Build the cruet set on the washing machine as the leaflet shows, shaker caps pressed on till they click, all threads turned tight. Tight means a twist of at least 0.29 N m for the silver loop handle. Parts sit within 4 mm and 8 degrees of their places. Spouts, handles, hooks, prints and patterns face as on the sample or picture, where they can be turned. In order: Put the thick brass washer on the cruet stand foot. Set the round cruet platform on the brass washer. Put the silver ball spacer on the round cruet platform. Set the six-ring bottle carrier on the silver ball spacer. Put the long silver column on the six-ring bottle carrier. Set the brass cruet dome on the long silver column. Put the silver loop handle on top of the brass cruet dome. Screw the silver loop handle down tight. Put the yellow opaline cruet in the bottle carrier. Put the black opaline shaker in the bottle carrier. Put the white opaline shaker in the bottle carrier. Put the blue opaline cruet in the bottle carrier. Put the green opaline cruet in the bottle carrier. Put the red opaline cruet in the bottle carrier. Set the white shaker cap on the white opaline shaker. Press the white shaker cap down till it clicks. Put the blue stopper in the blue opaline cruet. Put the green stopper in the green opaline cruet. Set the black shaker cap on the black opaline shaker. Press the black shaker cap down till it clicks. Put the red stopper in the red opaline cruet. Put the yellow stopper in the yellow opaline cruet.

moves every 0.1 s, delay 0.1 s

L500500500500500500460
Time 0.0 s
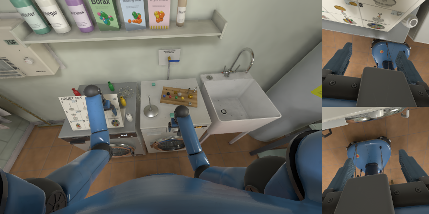C556 R526697337500600500600500509094e548652261 L408677355500600500600500509094e431641282

R501496498502500501500 L502497504502501500460
R501491494504500501500 L504494510504501501460
R503483489508500502500 L509488520507502501460
R504474485512500503500 L515480530511504501500
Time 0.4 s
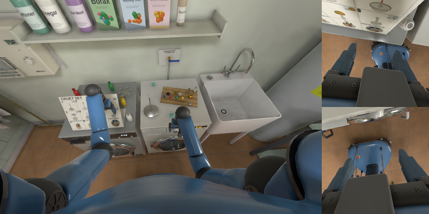C556 R526694335499600504600501509094e549652259 L409676358499600504600500508070e431641282

R505471483512500503500 L521474539515505501500
R505472484510500503500 L526469544517506501500
R504478488508500503500 L530467545518506501500
R503486492505500502500 L532466544518506500500
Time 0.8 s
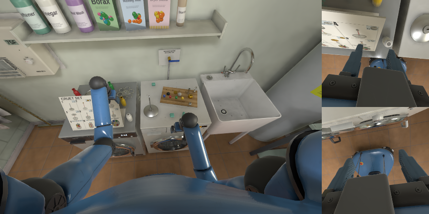C556 R528682329494597521599504509094e552653246 L419664377499596527600501500052e433639288

R501492496 L534467542518506499500
R500497498501500500500 L536466540519506498500
L538467536518506498500
L537468532517506498500
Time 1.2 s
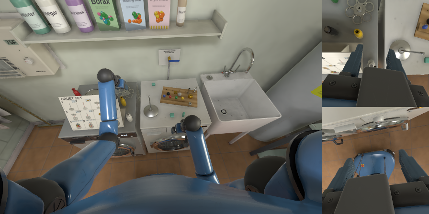C556 R529679327493597525599505510094e554652241 L434649394504586552600501491052e438636293

L534472526515505497500
L529477519513504497500
L521482513510503498500
L513488508506502499500
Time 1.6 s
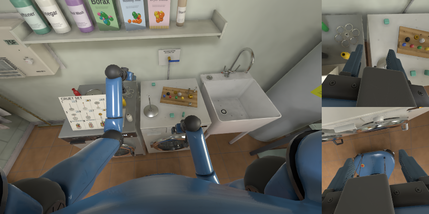C556 R529679327493597525599505510094e554652241 L448638405510573568599500484052e443634296

L507493505503501499500
L503497502
hold
hold
hold
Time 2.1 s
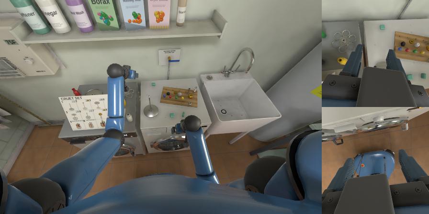C556 R529679327493597525599505510094e554652241 L451635407512570571599500483052e444633296

B500502499
B499506498
B499511497
B499515496
B499518495
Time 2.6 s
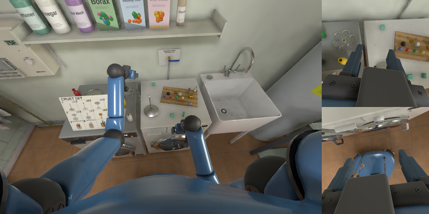C556 R528679327492597525599505510094e553652241 L451635407512570571599500483052e443633296

B498522494
B498526492
B498529491
B497532490
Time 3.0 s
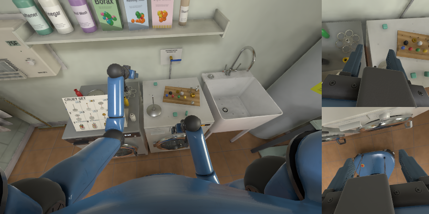C556 R529679327493597525599505510094e553652241 L451635407512570571599500483052e444634296

B497536489
B497539488
B497542488
B497545487
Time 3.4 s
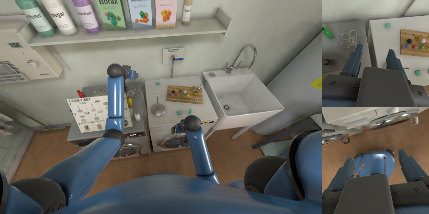C556 R529679327493597525599505510094e553652241 L451635407512570571599500483052e443634296

B497548486
L499500500 B496550485
B496552484
B496554483
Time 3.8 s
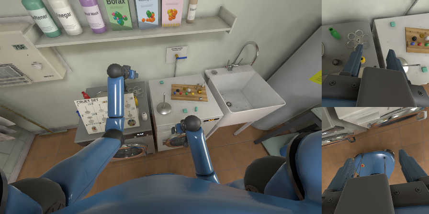C556 R529679327493597525599505510094e553652241 L451635407512570571599500483052e444634296

B496556483
B496558483
B496559483
B496559482
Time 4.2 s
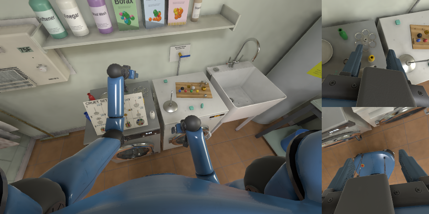C556 R529679327493597525599505510094e553652241 L451635407512570571599500483052e443634296

B496560482
B496561482
B495561482
B495560482
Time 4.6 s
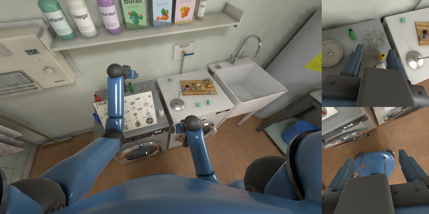C556 R529679327493597525599505510094e554652241 L451635407512570571599500483052e444634296

B496560482
B496560482
B496559482
B496558482
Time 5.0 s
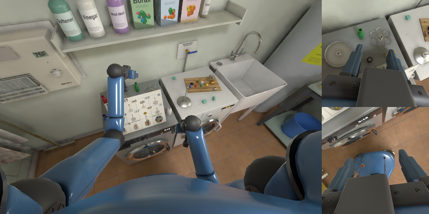C556 R529679327493597525599505510094e554652241 L451635407512570571599500483052e444634296

B496556483
B496555484
B496553484
B496551485
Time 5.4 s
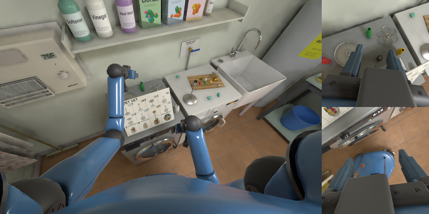C556 R529679327493597525599505510094e554652241 L451635407512570571599500483052e444634296

B496548486
B497546486
B497543487
B497540488
